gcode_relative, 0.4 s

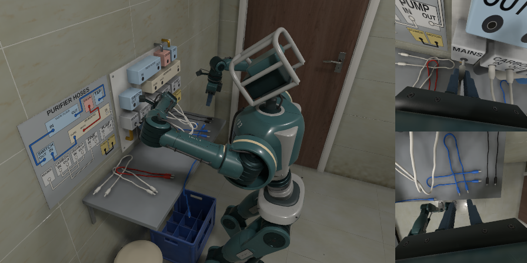R 365 -311 1052, 17 2 -99, 15 -99 1, 28. L 575 -5 1037, 65 -1 -76, -2 -100 0, 13. Base. Camera -62 955 1763, 30 -78 -56, -93 -37 1

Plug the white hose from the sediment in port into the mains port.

T2 G91 G1 X10.1 Y0.0 Z-0.8 A0.0 B0.0 C0.0 S0.0
